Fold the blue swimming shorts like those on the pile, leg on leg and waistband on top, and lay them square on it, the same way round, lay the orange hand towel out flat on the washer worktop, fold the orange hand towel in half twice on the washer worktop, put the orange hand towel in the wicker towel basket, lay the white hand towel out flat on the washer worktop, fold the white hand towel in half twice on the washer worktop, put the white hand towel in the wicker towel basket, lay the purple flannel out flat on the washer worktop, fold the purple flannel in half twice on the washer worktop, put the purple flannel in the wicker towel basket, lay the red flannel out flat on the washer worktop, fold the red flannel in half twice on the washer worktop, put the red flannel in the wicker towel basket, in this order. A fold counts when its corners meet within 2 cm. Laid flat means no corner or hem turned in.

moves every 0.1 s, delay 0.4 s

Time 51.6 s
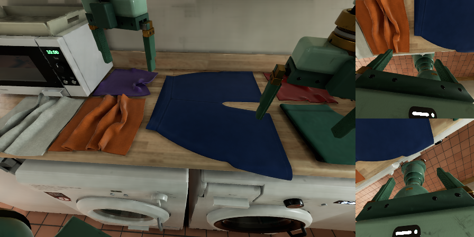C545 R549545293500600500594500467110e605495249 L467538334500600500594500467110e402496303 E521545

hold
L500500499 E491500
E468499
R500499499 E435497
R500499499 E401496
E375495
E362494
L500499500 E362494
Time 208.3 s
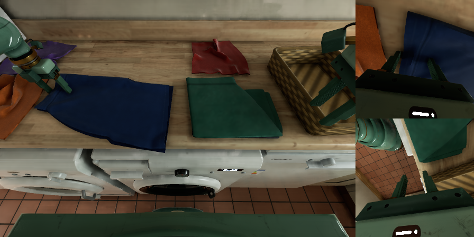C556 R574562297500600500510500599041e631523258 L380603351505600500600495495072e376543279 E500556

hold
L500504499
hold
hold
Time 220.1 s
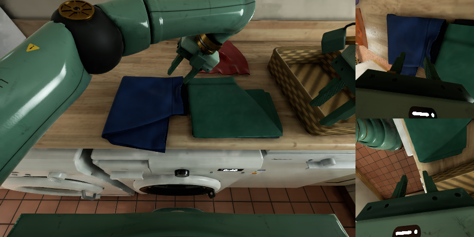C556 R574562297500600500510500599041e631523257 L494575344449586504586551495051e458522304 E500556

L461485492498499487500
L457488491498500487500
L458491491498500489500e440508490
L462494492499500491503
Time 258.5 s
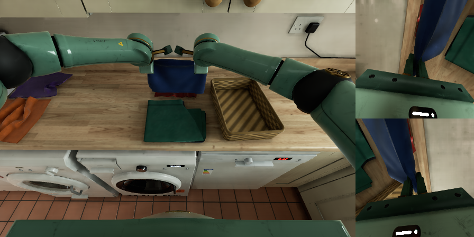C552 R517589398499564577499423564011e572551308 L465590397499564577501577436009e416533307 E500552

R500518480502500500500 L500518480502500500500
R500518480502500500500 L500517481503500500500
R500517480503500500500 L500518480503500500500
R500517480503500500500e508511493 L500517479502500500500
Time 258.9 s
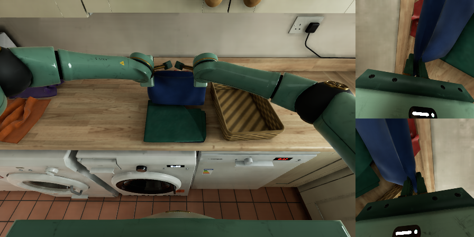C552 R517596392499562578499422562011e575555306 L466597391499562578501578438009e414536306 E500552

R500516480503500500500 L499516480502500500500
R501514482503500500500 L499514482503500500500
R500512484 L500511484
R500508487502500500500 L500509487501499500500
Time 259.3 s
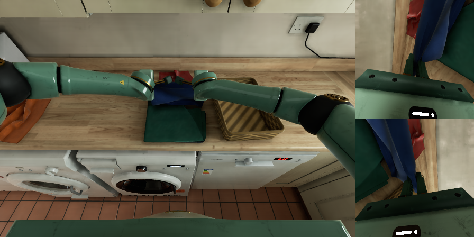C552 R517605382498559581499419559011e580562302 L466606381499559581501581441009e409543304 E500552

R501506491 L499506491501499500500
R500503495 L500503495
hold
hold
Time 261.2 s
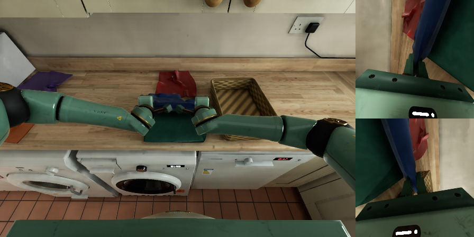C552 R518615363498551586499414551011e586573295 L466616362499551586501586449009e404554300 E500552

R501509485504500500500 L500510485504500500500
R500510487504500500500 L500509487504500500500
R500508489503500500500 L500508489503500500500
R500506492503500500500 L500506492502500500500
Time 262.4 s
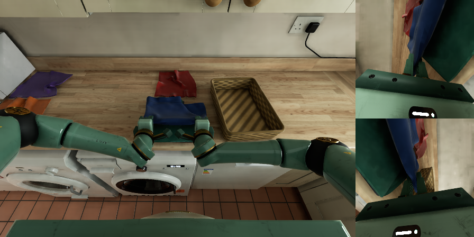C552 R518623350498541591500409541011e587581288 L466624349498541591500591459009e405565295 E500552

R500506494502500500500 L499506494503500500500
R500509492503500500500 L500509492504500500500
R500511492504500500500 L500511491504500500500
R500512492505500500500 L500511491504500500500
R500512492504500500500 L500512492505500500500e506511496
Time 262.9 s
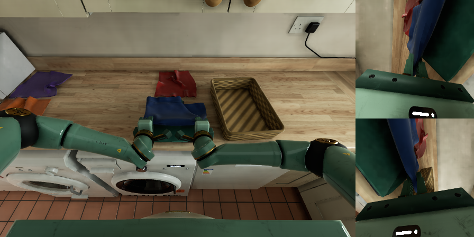C552 R518624349498539592500408539011e587583287 L466626348499540592500592460009e405567295 E500552

R500512492504500500500 L500512493505500500500
R501513493504500500500 L500513493504500500500
R501513494505500500500 L499513494504500500500
R500513494505500500500e494506497 L500512495505500500500
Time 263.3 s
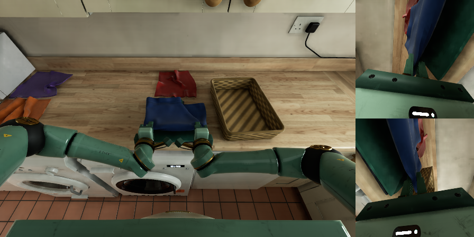C552 R518630346498534594500406534011e585586284 L466631345498534594500594466009e407572293 E500552

R500511495504500500500 L500511495504500500500
R500509496503500500500 L500509496503500500500
R500507497502500500500 L500507497503500500500
R500505498 L499505498
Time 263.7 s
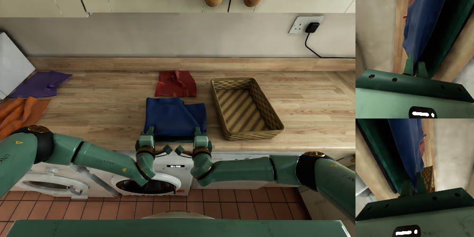C552 R518636343498527596500404527011e583590282 L466636343499528596500596472009e409578290 E500552

R500504498500500500500 L499502499501500500500
hold
hold
hold
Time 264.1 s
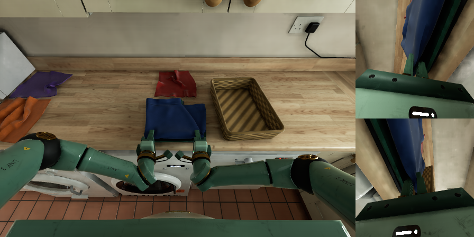C552 R518638343498523597500403523011e581591281 L466640342498524597500597476009e411581289 E500552

hold
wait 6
L500500500
hold
hold
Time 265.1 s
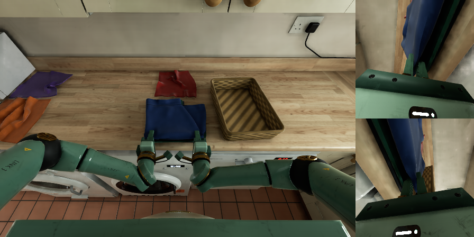C552 R518639342498523597500403523011e581592281 L466640341498524597500597476009e411581288 E500552

hold
hold
hold
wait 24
R500500500499500499510 L500499500500500500510
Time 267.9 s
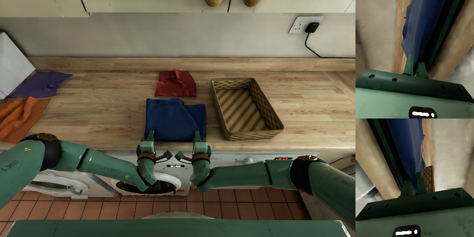C552 R518639342498523597500403523011e581592281 L466640341498524597500597476009e411581289 E500552

R500498501 L500497500500500500504
R501497500498500500509 L500496500499500500514
R501493500497500500500 L500493500498500500500
R500493498496500500500 L500493498496500500500
R500493494496500500500 L500494494496500500500
R500496490495500500500 L500495490496500500500e496495501
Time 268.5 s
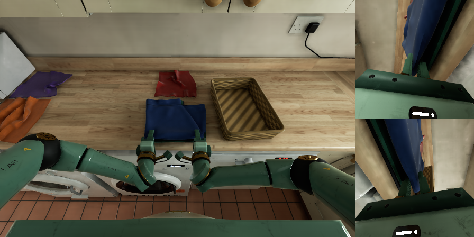C552 R518637342498523597500403523028e582591281 L466638342498524597500597476028e411580289 E500552

R500498488495500500500 L500498487496500500500
R500498487496500500500 L500499486496500500500
R500499486496500500500 L500499487496500500500
R500498487497500500500 L500498487497500500500
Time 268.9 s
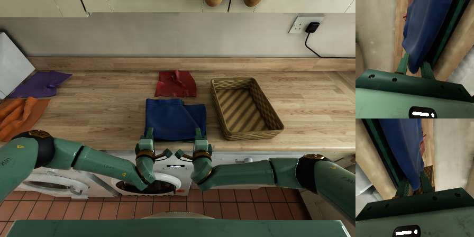C552 R518635340498530595500405530029e584590281 L466636339498530595500595470030e408578289 E500552

R500498487497500500500 L500498487497500500500
R500498487497500500500e503500498 L500498487497500500500
R500498489497500500500 L500497489497500500500
R500497491497500500500 L500497491498500500500
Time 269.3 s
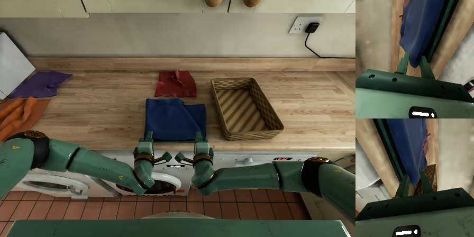C552 R518634334498535593500407535029e586591278 L466636333499535593500593465030e406578288 E500552

R500498493 L500498493498500500500
R500499495 L500499495
hold
hold
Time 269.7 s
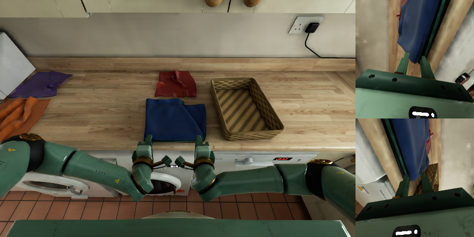C552 R518633330498540592499408540029e588591277 L466635329499539592500592461030e404579286 E500552

R500500499499500500500
hold
R500499500
hold
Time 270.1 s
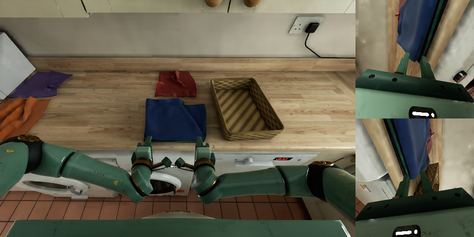C552 R518633328498540592499408540029e588591277 L466635328499541591500591459030e404579286 E500552

hold
L501500500
hold
hold
hold
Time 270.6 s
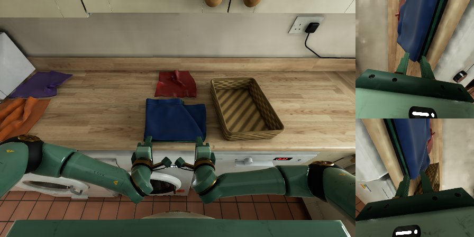C552 R518633328498541591499409541029e588591277 L466635328499541591500591459030e404579286 E500552

R502492499496500500506 L497493499496500500506e495491505
R505484499492500500516 L494485498491500500515e488483506
R509477499488501500500 L491479498487499500500e482476506
R512474498485501500509 L489476497485500500509e480472505
R512475498484500500500 L487476497484500500500e478470504
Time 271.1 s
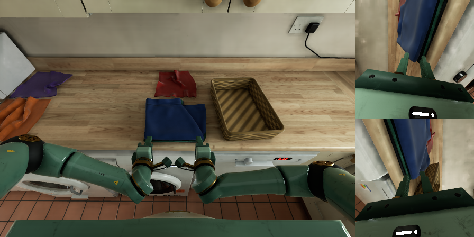C552 R519633328498542591499409542029e589591277 L466635327499541591500591459032e403578287 E500552

R512477498484500500509 L485478496484500500509e479469502
R513481499483501500500 L484481496484500500500
R514485499483500500509 L484484496484500500510
R514488499484500500500 L483486496483499500500
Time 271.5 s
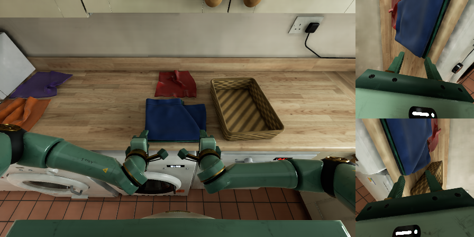C552 R523623327498558581499419558054e595585279 L462626326499558581500581442054e395567289 E500552

R515489499484501500510 L482487496483499500509
R516490500483501500500 L481488496484500500500
R516490501483500500509 L480488496484500500509
R517491502484500500500 L479489496483500500500
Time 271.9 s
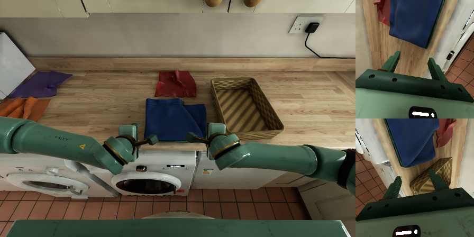C552 R528616327498576565499435576072e600579281 L456618324499576565501565424073e386554287 E500552

R518492502484500500509 L478490496483500500510
R519494502483500500500 L477491496484500500500
R518495502484500500507 L477492496484500500506
R516496503486500500500 L479495496485500500500
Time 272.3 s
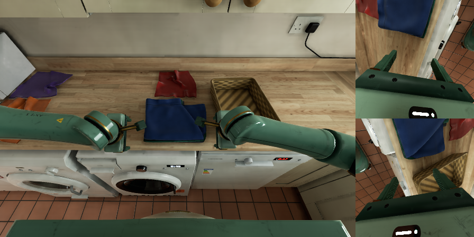C552 R535611327499589545498455589091e605571284 L447613322499589545501545411091e379544283 E500552

R514497503488500500503 L482496496488499500503
R511498502491500500500 L486498497491499500500
R508499501493501500500 L489499498494500500500
L494499499497500501500
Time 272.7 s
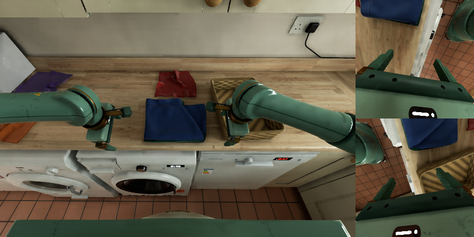C552 R543609328499597523498477597107e608564286 L438609321500597523501523403107e374538278 E500552

R502500500 L498499500499500501500
hold
hold
hold
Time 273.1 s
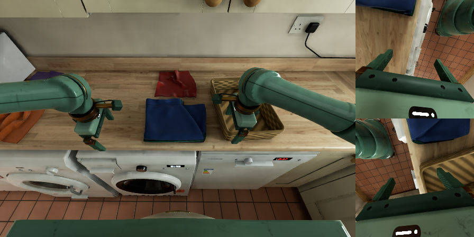C552 R547609329499599510499490599110e608562286 L432609319500599511502511401110e373537276 E500552

hold
hold
B500504500
B501509500
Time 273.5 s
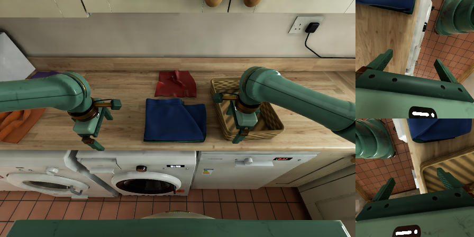C552 R547609329500599510499490599110e608562286 L432609319500599510502510401110e373537276 E500552

B502513500
B502517500
B502522500
L500500499 B503526500
B503530500
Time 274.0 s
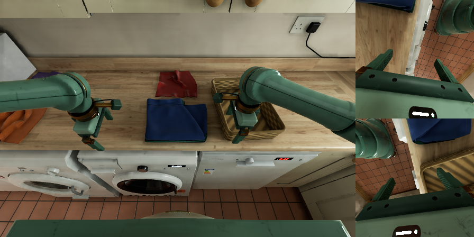C552 R547609329499599510499490599110e608562286 L432608320499599510502510401110e373537276 E500552

R498499500 B503534500
B504538500
B505542501
B505545501
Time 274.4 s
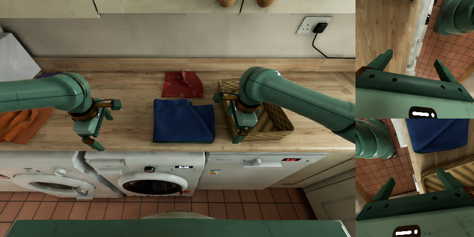C552 R547609329499599510499490599110e608562286 L432609319499599510502510401110e373537276 E500552

B505548500
B505551500
B505553500
B506555500
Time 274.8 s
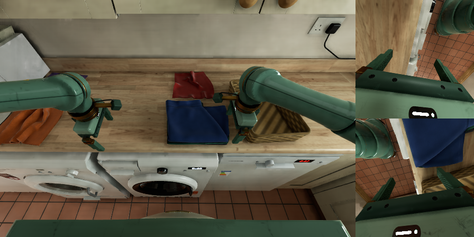C552 R547609329499599510499490599110e608562286 L432609319499599510502510401110e373537276 E500552

B506558500
R500500500 B506560500
B506561501
B507561501
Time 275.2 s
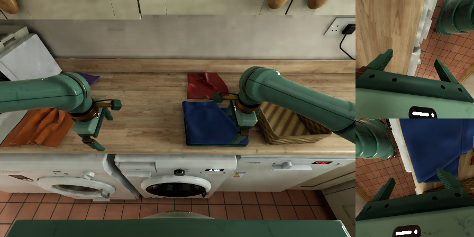C552 R547609329500599510499490599110e608562287 L432609319500599510502510401110e373537277 E500552

B507562500
B506563500
B506563500
B507562500
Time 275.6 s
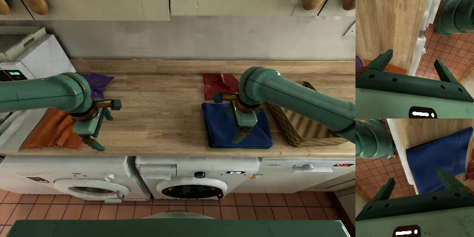C552 R547609329500599510499490599110e608562286 L432609319500599510502510401110e373537277 E500552

B507561500
B506561501
B506559501
B506557500
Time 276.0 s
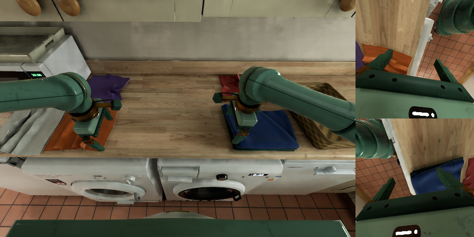C552 R547609329500599510499490599110e608562287 L432609319500599510502510401110e373537277 E500552

B506556500
B506554500
B505551500
B505548500
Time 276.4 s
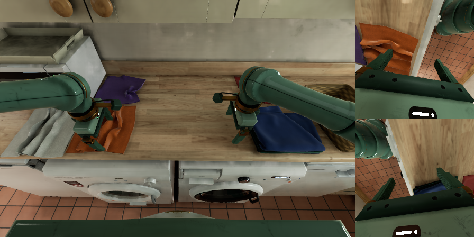C552 R547609329500599510499490599110e608562286 L432609319500599510502510401110e373537276 E500552

B505545500
B504541501
B504537501
B504534500
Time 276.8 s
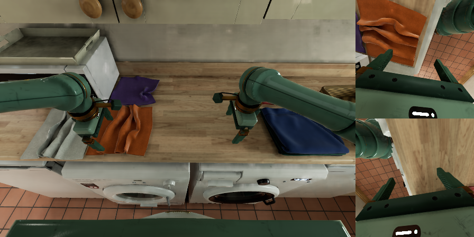C552 R547609329500599510499490599110e608562286 L432609319500599510502510401110e373537276 E500552

B503531500
B502526500
B502522500
B502517500
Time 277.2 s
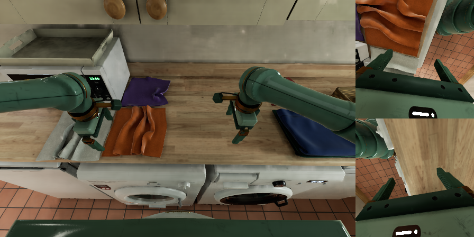C552 R547609329500599510499490599110e610562286 L432609319500599510502510401110e375537276 E500552

B502513500
B501508500
B500504500
hold
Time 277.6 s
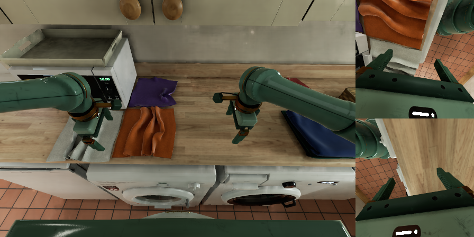C552 R547609329500599510499490599110e608562286 L432609319500599510502510401110e373537276 E500552

hold
hold
hold
hold
